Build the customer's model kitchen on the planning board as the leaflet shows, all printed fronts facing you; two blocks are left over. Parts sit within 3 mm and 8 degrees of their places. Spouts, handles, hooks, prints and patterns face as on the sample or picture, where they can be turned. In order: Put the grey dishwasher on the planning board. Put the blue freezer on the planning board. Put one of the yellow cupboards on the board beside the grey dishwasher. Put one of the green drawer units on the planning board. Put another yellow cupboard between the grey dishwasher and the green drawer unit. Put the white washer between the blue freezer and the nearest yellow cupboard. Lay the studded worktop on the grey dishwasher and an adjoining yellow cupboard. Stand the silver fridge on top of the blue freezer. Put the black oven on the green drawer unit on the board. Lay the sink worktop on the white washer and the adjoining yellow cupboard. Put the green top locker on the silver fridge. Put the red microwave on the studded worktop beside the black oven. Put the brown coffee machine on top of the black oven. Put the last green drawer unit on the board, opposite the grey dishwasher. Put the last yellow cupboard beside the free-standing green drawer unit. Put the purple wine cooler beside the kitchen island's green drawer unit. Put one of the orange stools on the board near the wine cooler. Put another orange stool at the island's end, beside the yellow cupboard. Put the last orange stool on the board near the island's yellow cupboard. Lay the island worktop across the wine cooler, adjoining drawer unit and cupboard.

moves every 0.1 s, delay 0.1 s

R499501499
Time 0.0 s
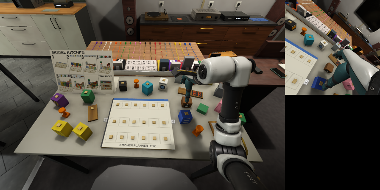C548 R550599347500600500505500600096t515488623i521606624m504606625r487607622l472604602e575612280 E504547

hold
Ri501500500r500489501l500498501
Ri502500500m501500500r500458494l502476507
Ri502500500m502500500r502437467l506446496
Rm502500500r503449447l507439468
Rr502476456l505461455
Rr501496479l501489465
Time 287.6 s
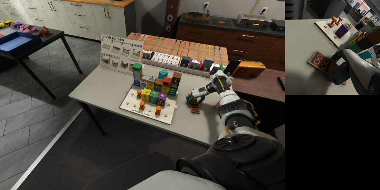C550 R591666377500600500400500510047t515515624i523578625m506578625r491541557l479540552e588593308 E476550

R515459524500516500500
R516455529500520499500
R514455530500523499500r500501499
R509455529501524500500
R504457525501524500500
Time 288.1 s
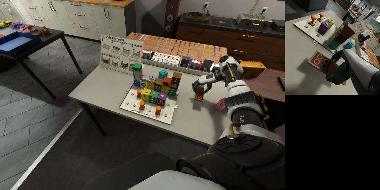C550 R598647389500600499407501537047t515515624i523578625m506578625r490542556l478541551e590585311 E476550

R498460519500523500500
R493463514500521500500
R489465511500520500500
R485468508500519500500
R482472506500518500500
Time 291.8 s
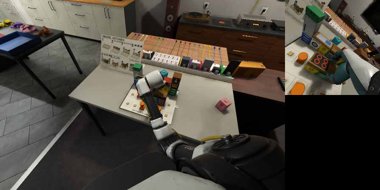C550 R520641379499600500533501594042t516519624i523575625m506578625r490543556l478541551e531627286 E476550

hold
R499501497505500497500
R499501495510500495500
R498502494511500495500
R498501495509500496500
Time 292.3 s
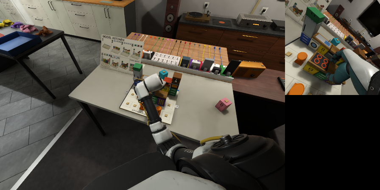C550 R520641378503600508533491594043t517519624i523575625m506578625r490543556l478541551e530628282 E476550

R498502497506499497500
R499502498504499498500
R499504500
R499506500
R499508499
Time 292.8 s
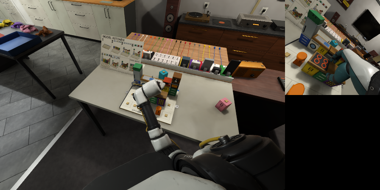C550 R520643378507598516532482593043t517519624i523575625m506578625r490543556l478541551e529630276 E476550

R499507499
R499505499
hold
hold
R500502500t501515498i499492499m500491498
R500501500t500501500i500501500m500500501
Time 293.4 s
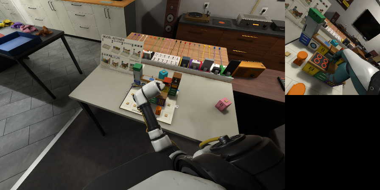C550 R520644378507598517532482593043t517519624i523575625m506578625r490543556l478541551e529630275 E476550

Rt500498500i500502500m500502500
R499499500t500496500i500505500m500505500
R499494500t500488500i500510500m500511499r500499502l500499502
R500487500499500501500t500496500i500501500m500501500r500498503l500499504
R504475500498500501500t499488500i500510500m500510500r500498506l500499503
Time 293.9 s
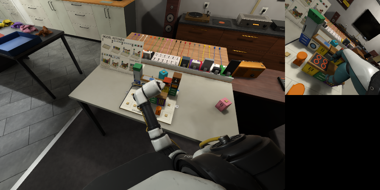C550 R520642378507598516532483593058t516511624i523583626m506585625r490542557l478541552e529630276 E476550

R509464502498500501500t499489500i500511500m500509500r500500504l501498503
R518456505498500501500r500500503l501498503
R527456507498500501500r500500502
R537461508498500500500r500500502
R543468509498500500500i500501500r500500502l500500502
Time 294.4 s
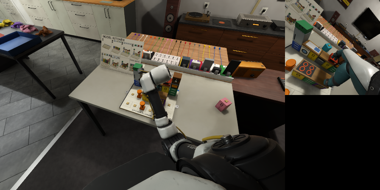C550 R529623380505599513532486594080t515499624i523594626m506594625r490540563l479538557e535626287 E476550

R548477511498500501500r500500502
R551486511498500501500r500500502
R553495512498501501500l500501501
R552500512498500501500
R552506512498500501500
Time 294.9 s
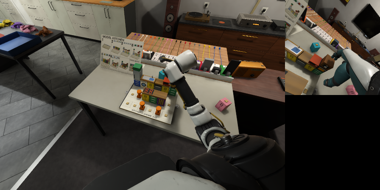C550 R557615388503600508533491594081t515499624i524594626m506594625r490541566l478539559e578611298 E476550

R551511512
R551517512499500501500
R549521512498500501500
R548523512
R548524512499500500500
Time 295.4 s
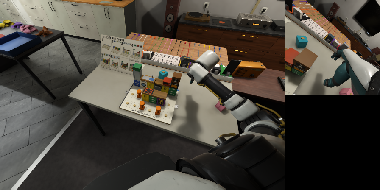C550 R580622393502600505533495594081t515499624i524594626m506594625r490541566l478539559e601591294 E476550

R547524512498500500500
R548524512498500501500
R543524511499500501500
R539523509499500500500
R526519507498500500500
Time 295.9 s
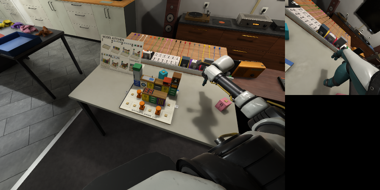C550 R604634399500600502533498595081t515499624i524594626m506594625r490541566l478539559e604586294 E476550

R516512504
R506506502499500500500
hold
hold
hold
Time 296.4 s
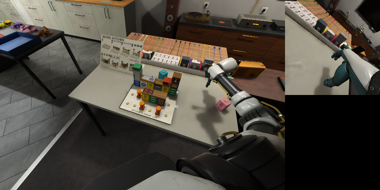C550 R610638401500600500532500595081t515499624i524594626m506594625r490541566l478539559e600590296 E476550

hold
hold
hold
hold
hold
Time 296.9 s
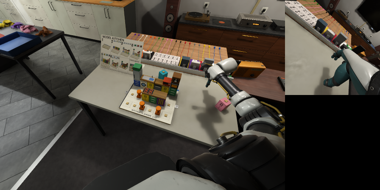C550 R610638401500600500533500595081t515499624i524594626m506594625r490541566l478539559e600590296 E476550

hold
hold
hold
hold
hold
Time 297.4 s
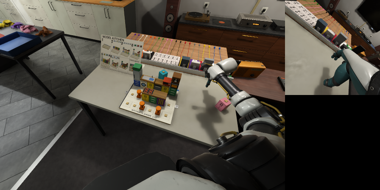C550 R610638401500600500533500595081t515499624i524594626m506594625r490541566l478539559e600590296 E476550

done
